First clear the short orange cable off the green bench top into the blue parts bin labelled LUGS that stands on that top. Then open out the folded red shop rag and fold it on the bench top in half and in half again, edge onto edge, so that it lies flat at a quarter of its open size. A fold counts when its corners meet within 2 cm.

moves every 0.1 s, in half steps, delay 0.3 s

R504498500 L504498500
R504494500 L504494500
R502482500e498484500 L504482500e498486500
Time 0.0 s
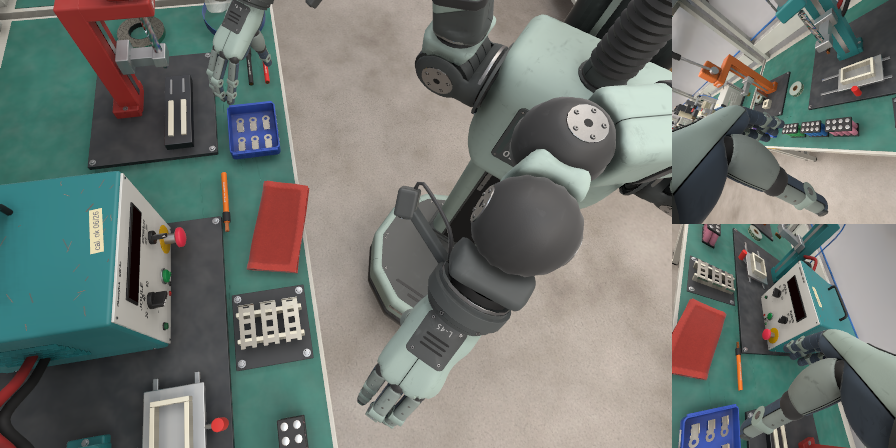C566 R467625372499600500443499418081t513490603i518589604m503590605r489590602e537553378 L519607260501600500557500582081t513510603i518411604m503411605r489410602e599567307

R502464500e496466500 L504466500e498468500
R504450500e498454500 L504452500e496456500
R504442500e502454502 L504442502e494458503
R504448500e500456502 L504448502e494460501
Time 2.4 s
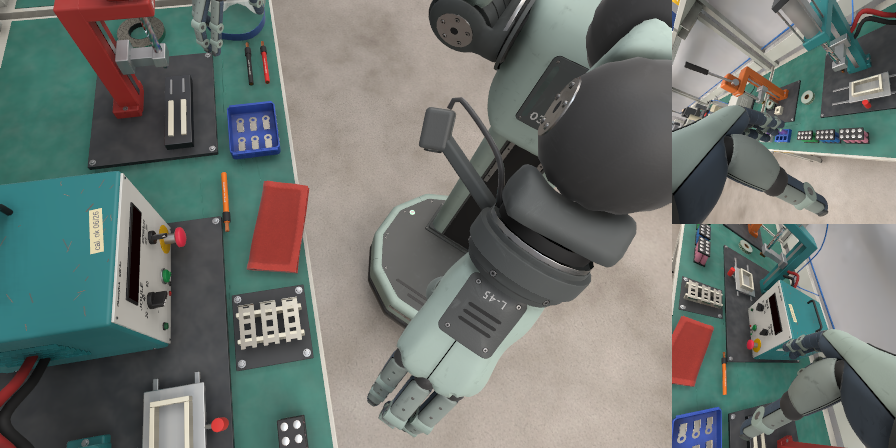C566 R467600372500600500443499418081t513490603i520589604m505590605r491536575e537528378 L519582260501600500557499582081t513510603i518411604m503411605r489410602e599542307

R502500500t500501500i500496501m500499500r500501496 L506500501
R500514496500506500500t500504501i500493501m500495500e489506478 L512512501500506500500
R497532490500514500500t500508501i500490501m500492500e476514453 L520528500500514500500
R491558477500522500500t500510501i500489500m500490500r500500499e461526423 L532548500500524500500
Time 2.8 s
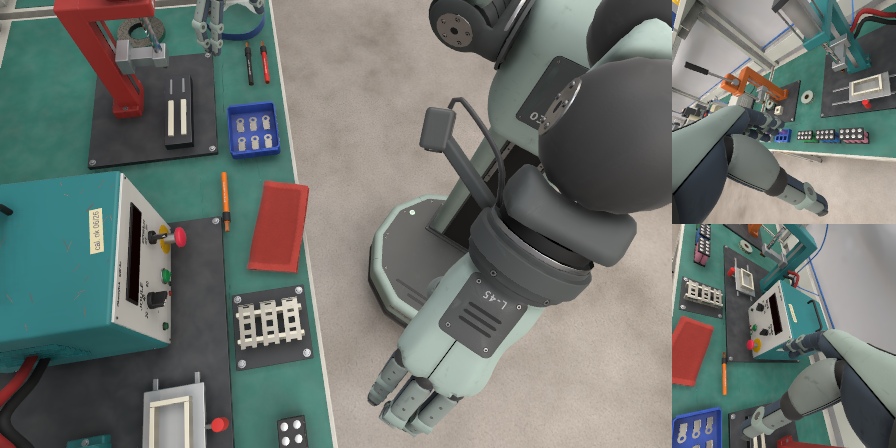C566 R467600372499600500443499418081t513490603i520588605m505590605r492533558e537528378 L519582260501600500557499582081t513510603i518411604m503411605r489410602e599542307

R486576468500530500500t500511500i500489500m500489500e458534418 L540564501500532502500
R484590466500534500500t500511500i500489500m500489500e461538425 L544574505502536502500
R482594468500536502500t500511500i500489500m500488500 L547578508502538500500
R482596468500538502500t500511500i500489500m500489500 L549580510500538500500
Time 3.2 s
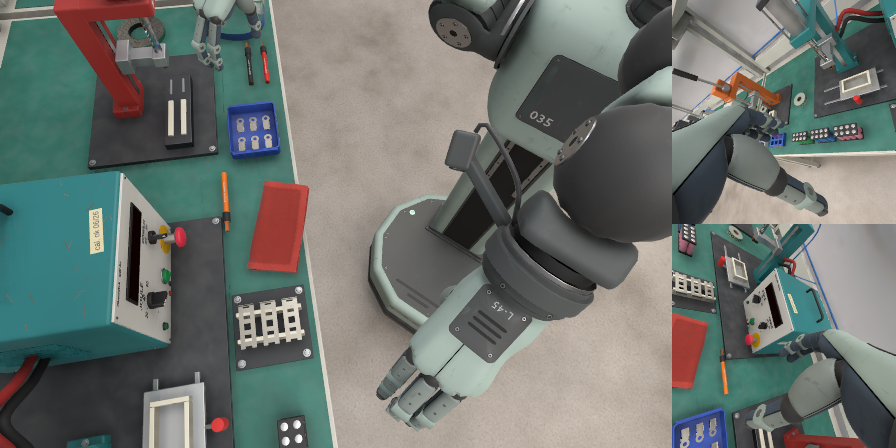C566 R465611368500600500431500428064t513500605i520575605m505579605r492534556e531533365 L525591260501600500569500572081t513510603i518411604m503411605r489410602e609538298

R482596468500538500500t500511500i500496500m500489500e469548438 L547580510500538500500
R482596466500538500500t500504500i500496500m500495500e472556434 L547582508500538500500
R482596466500538500500t500503500m500496500 L548580504500540500500
R480596463500538502500t499500500i500499500m500499500 L548580504502540500500
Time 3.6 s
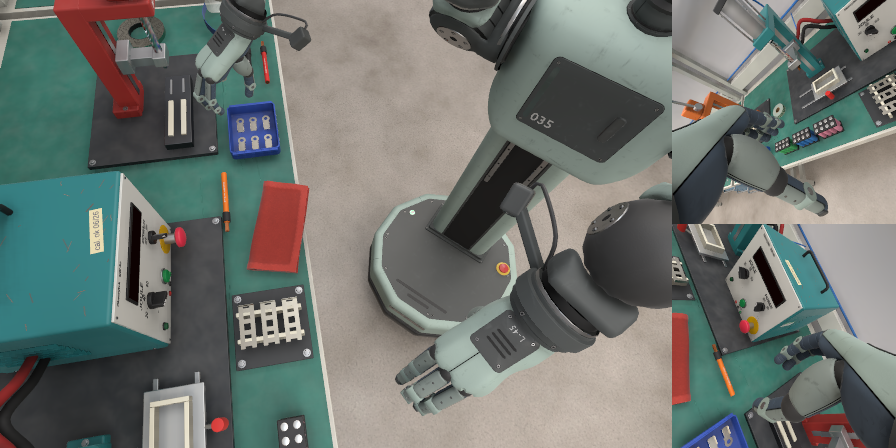C566 R460634360500600500413500451036t513514605i520563606m505563605r492534556e523542351 L535610262500600500588500548081t513510603i518411604m503411605r489410602e622539287

R480596465500536502500t500507499i500496499m500495499r500500499 L548580504502538500500
R477598471500528500500t500501500i500499500m500499500r499500500 L548580506500538500500
R474596479500522500500t500502500i500499500m500499500r499500500 L547580508500538500500
R473588489i500501500m500501500r500500501 L547580508500538500500
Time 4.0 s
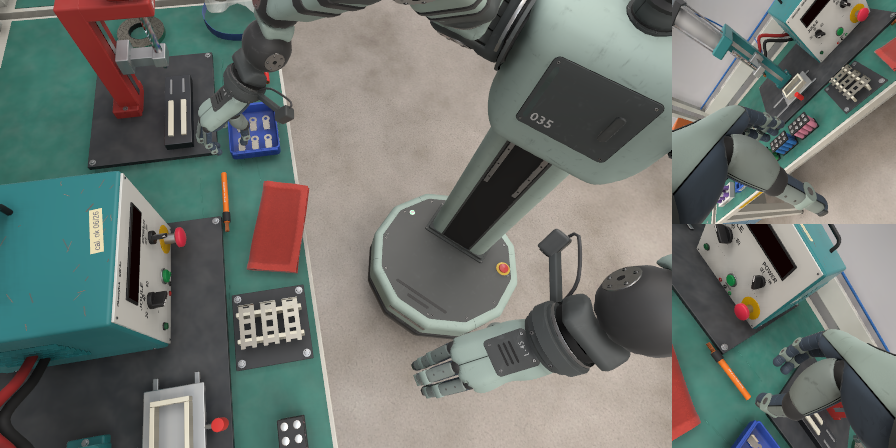C566 R455652353500600500404500473032t512516604i520561605m505561605r492534555e519557337 L543625263500600500597500524081t513510603i518411604m503411605r489410602e630545276

R477572493500506502500e474568481 L546580506500538500500
R482554498r501500500e477556489 L547580508500540500500
R488534499e484534496 L546578506500538502500
R496516500e492518499 L542570505500534502500
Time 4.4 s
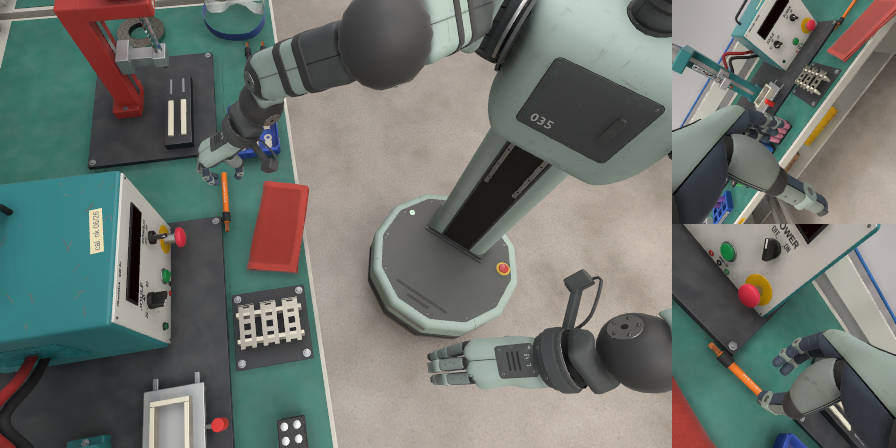C566 R450670350500600500402500482030t512518604i520560605m505560605r491534556e513572331 L552642264500600500600500497081t513510603i518411604m503411605r489410602e635554267

Re498508498 L536558504500530500500
R502498502 L526542505500522500500
L518530504500514500500
L510516503
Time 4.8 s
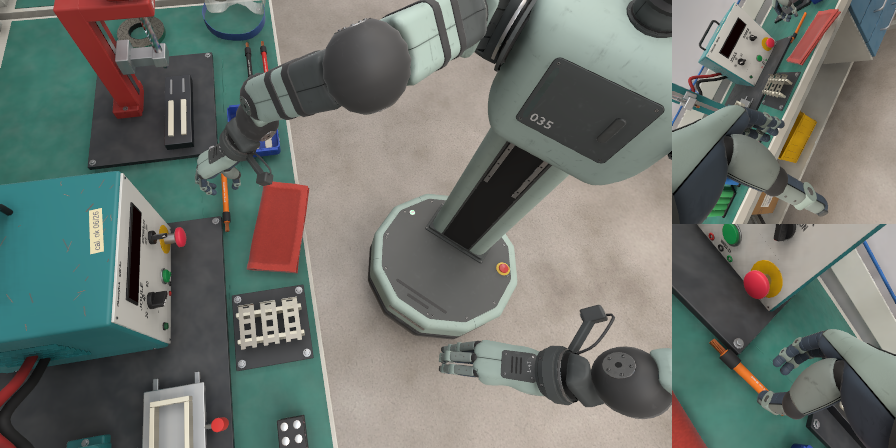C566 R448675349500600500401500483030t512518604i520560605m505560605r492534556e511577330 L561657265500600500596500472081t513510603i518411604m503411605r489410602e637562261

L504504500500502500500
hold
hold
hold
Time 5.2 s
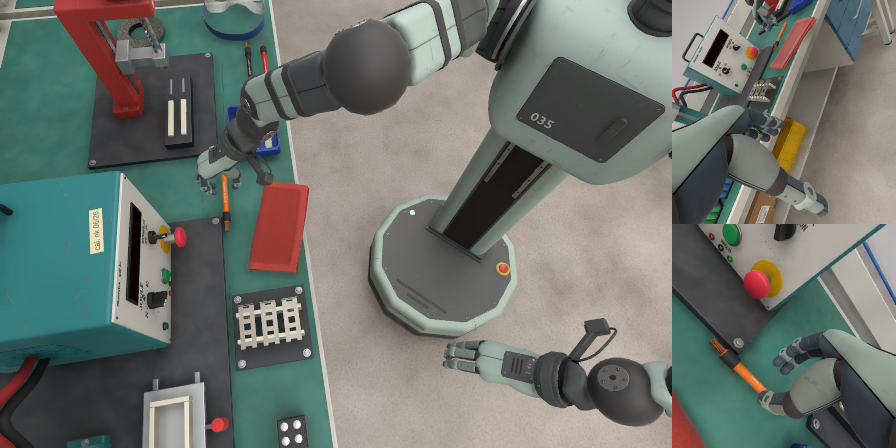C566 R448675349500600500401500483030t512518604i520560605m505560605r492534556e511577330 L563661265500600501594501466081t513510603i518411604m503411605r489410602e637565259

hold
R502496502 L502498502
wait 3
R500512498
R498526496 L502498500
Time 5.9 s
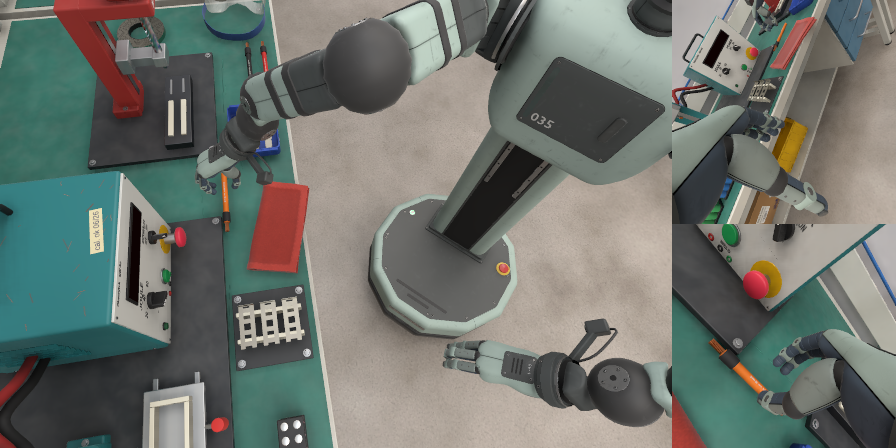C566 R448675350500600500401500483030t512518604i520560605m505560605r492534556e511576330 L563661265500600501594501466081t513510603i518411604m503411605r489410602e637565259

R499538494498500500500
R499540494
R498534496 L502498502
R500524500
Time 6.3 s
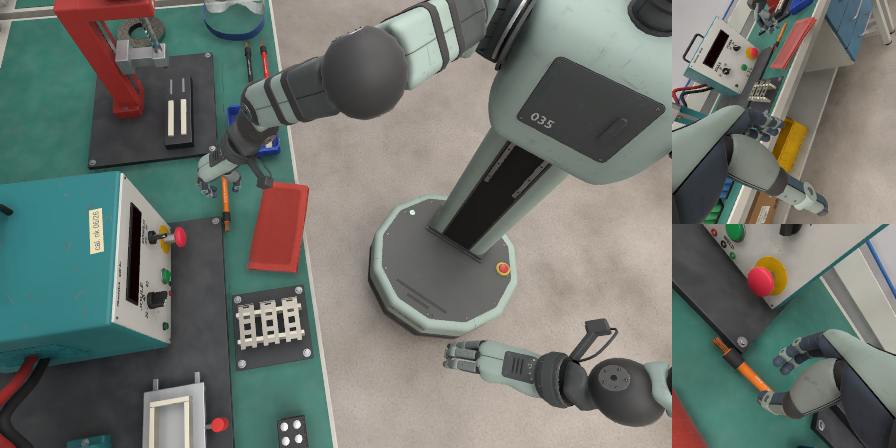C566 R448679349500600500402500483030t512518604i520560605m505560605r492534556e509580330 L563661265500600501594501466081t513510603i518411604m503411605r489410602e637565259

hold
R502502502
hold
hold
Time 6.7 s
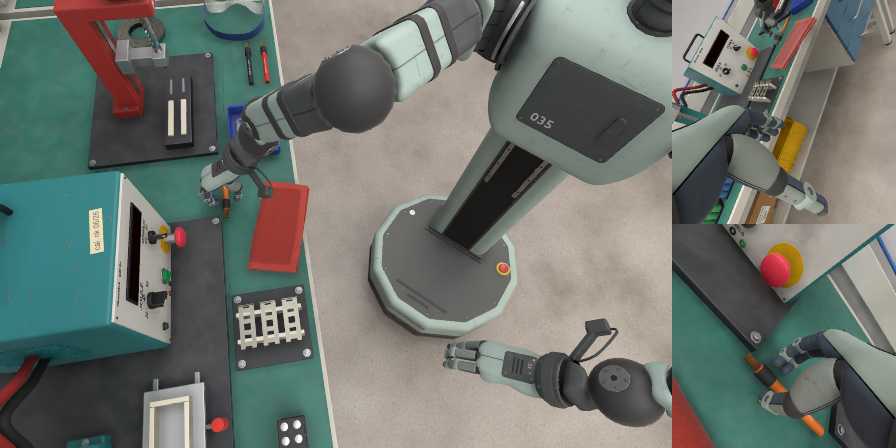C566 R447685348500600500402500483030t512518604i520560605m505560605r492534556e508585330 L563661265500600501594501466081t513510603i518411604m503411605r489410602e637565260

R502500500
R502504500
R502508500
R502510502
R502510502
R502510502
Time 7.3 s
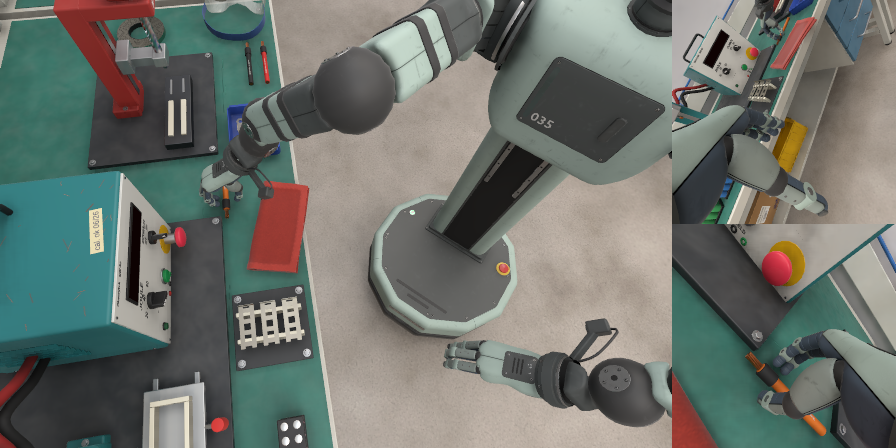C566 R447686348500600500402500483030t512518604i520560605m505560605r492534556e508585330 L563661265500600501594501466081t513510603i518411604m503411605r489410602e637565260

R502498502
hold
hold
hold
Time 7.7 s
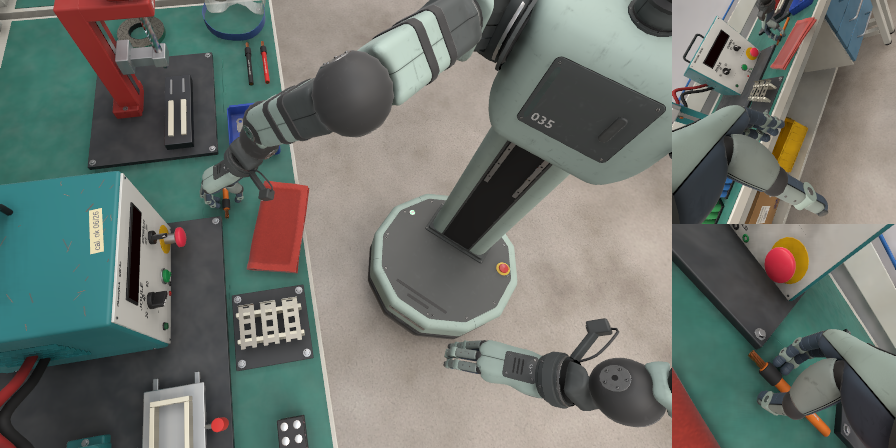C566 R447687348500600500402500483030t512518604i520560605m505560605r492534556e507586330 L563661265499600501594501466081t513510603i518411604m503411605r489410602e637565260

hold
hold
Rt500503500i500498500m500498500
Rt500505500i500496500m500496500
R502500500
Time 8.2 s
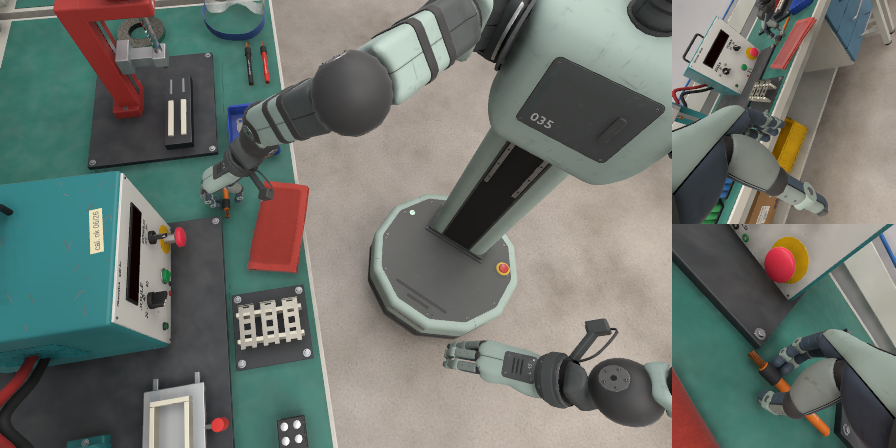C566 R447687348500600500402500483030t512518604i520560605m505560605r492534556e507586330 L563661265500600501594501466081t513510603i518411604m503411605r489410602e637565260

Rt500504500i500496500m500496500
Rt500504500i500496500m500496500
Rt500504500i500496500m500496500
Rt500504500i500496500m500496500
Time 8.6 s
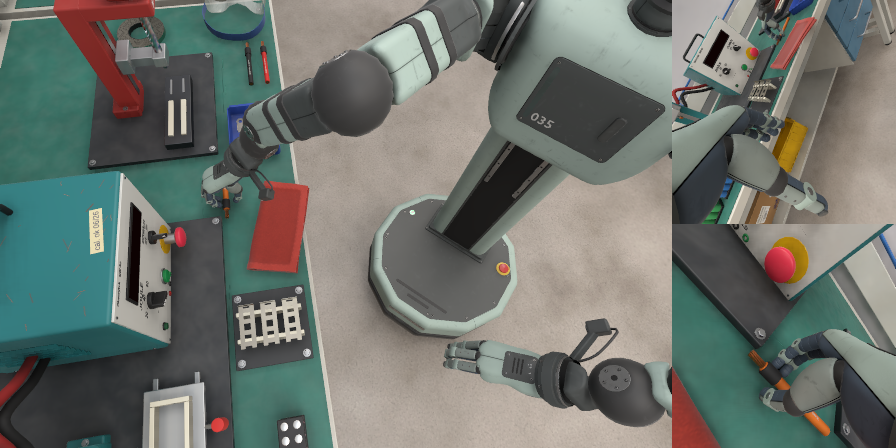C566 R447687348500600500402500483022t512522604i520556605m505556605r492534556e508586330 L563661265500600501594501466081t513510603i518411604m503411605r489410602e637565260

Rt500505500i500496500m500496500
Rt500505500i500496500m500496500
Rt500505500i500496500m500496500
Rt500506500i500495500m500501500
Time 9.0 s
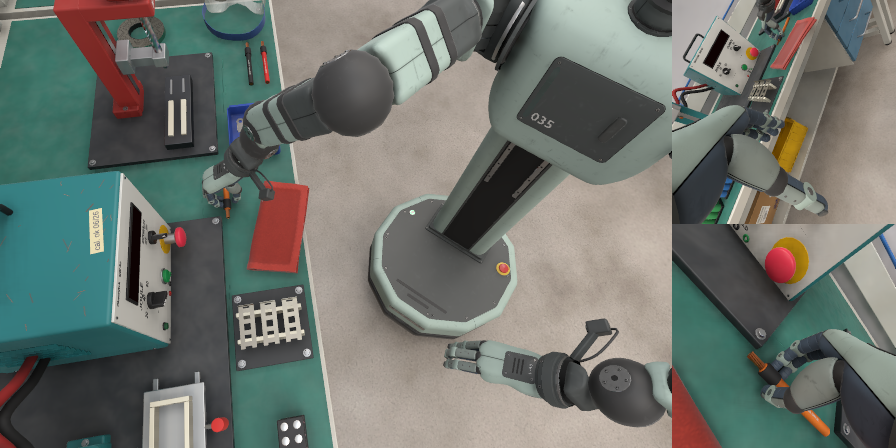C566 R447687348500600500402500483012t512526605i520551605m505551605r492534556e508586330 L563661265500600501594501466081t513510603i518411604m503411605r489410602e637565260

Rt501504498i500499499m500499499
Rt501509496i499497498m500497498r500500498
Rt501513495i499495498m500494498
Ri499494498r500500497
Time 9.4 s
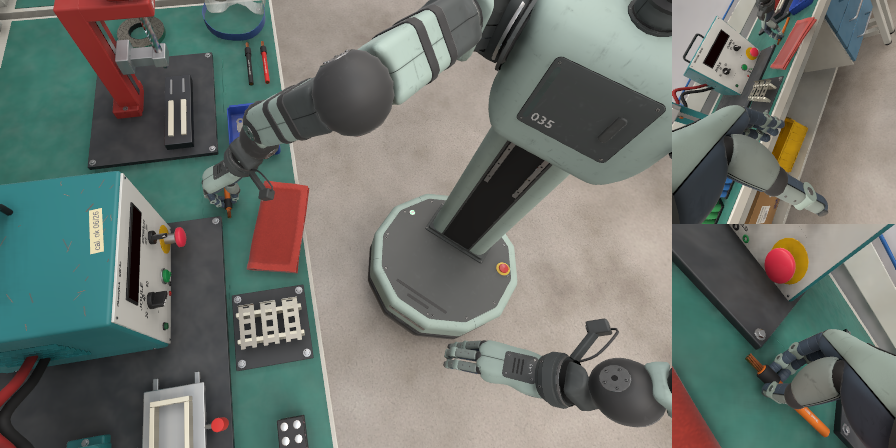C566 R447687348500600500402500483010t512528605i520549606m505551605r492534556e508586330 L563661265500600501594501466081t513510603i518411604m503411605r489410602e637565260

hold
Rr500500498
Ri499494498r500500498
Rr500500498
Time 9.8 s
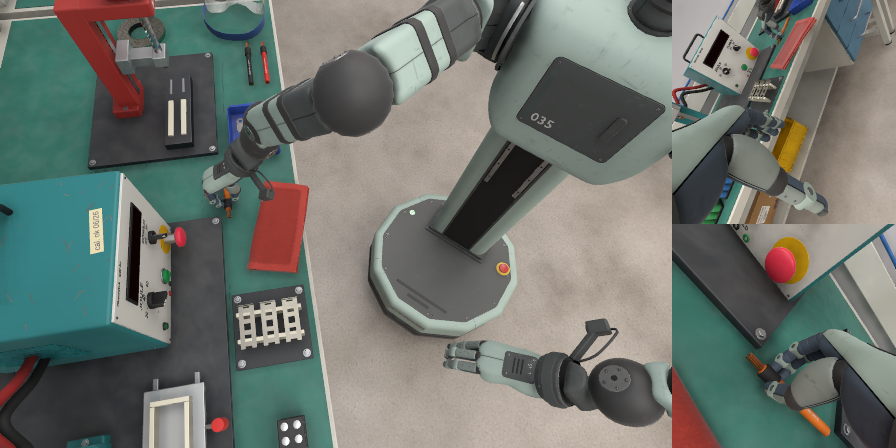C566 R447687348500600500402500483008t512529604i520549605m506550605r492534552e508586330 L563661265500600501594501466081t513510603i518411604m503411605r489410602e637565260

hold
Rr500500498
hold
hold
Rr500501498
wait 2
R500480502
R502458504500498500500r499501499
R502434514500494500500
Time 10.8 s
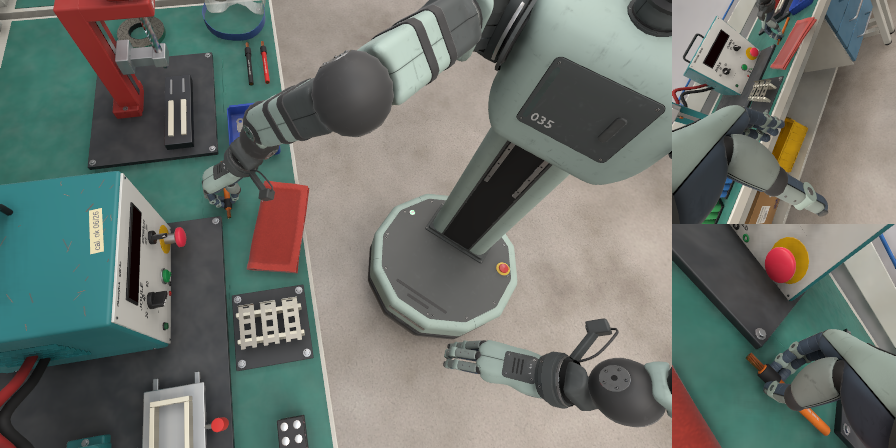C566 R447687348500600500402500483008t512529604i520549605m506550605r492535548e508586330 L563661265500600501594501466081t513510603i518411604m503411605r489410602e637565260

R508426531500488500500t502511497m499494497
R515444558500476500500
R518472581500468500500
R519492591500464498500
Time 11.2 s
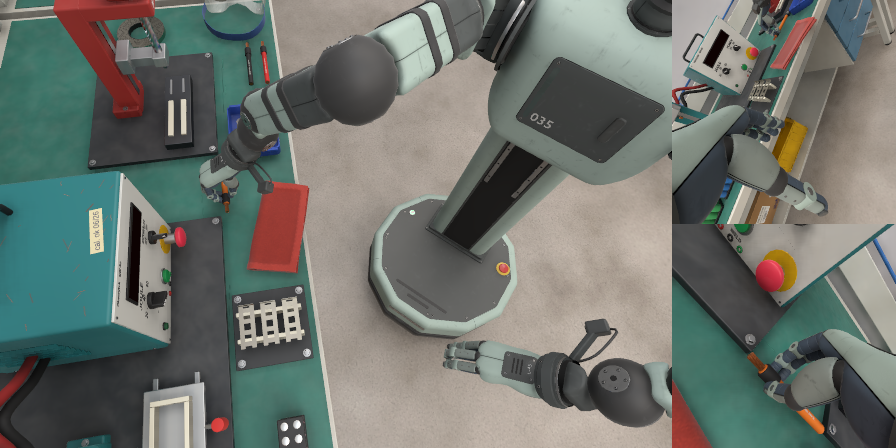C566 R448676351500600500402500479008t512529604i520549605m506550605r491536547e508577332 L563661265500600501594501466081t513510603i518411604m503411605r489410602e637565260

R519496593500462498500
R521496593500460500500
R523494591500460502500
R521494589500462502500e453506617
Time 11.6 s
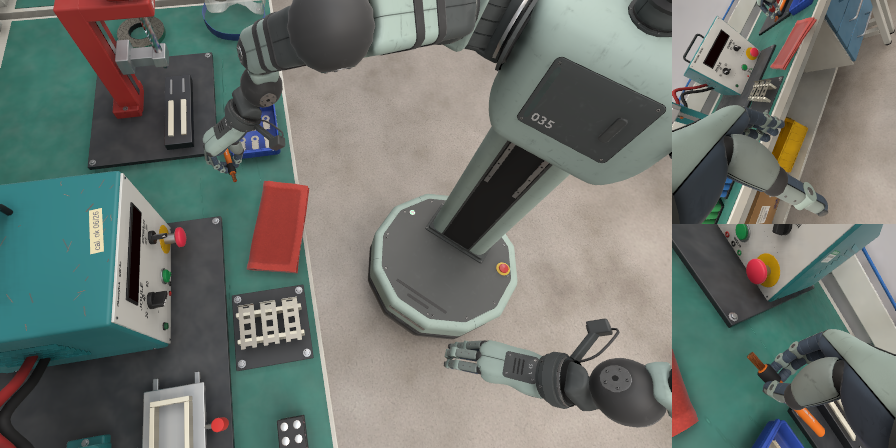C566 R452672368501600500410501456008t513529604i520549605m505550605r491536547e495573349 L563661265500600501594501466081t513510603i518411604m503411605r489410602e637565260

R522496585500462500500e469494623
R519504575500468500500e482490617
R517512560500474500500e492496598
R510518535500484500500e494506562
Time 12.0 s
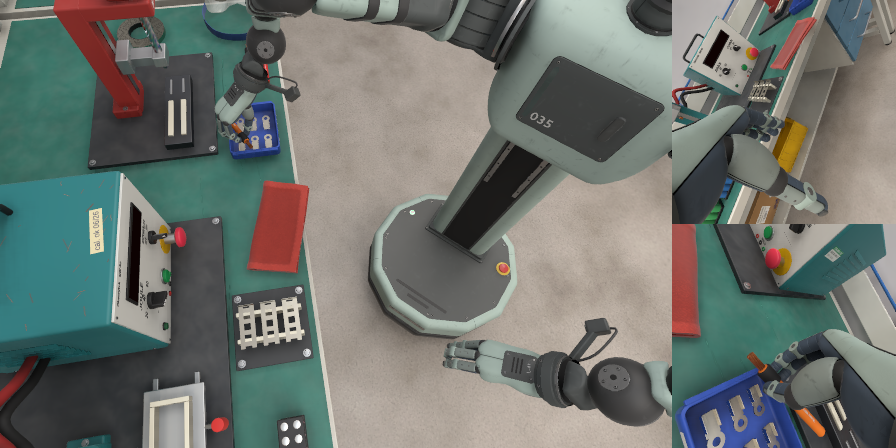C566 R456672384500600500423500436008t513529604i520549605m505550605r491536547e485574373 L563661265500600501594501466081t513510603i518411604m503411605r489410602e637565259

R506522515
R502514502
hold
R502498500
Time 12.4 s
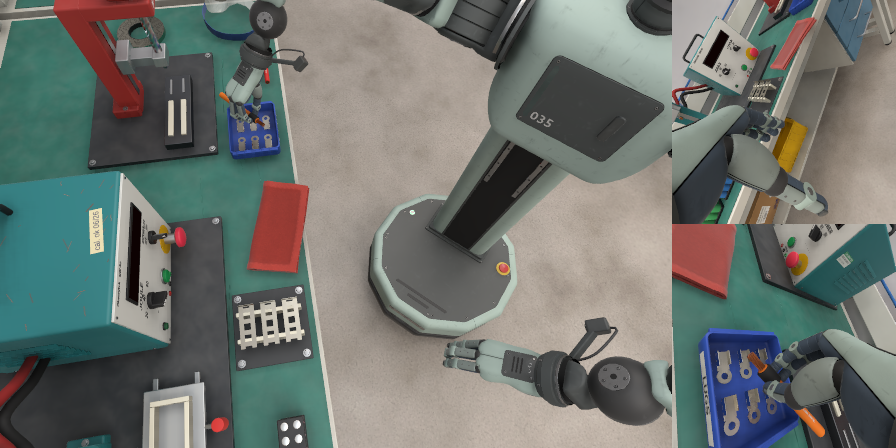C566 R458676395501600500434500425008t513529604i520549605m505550605r491536547e484575388 L563661265500600500594501466081t513510603i518411604m503411605r489410602e637565259

R504498500
R504498498
R511502491
R518506484
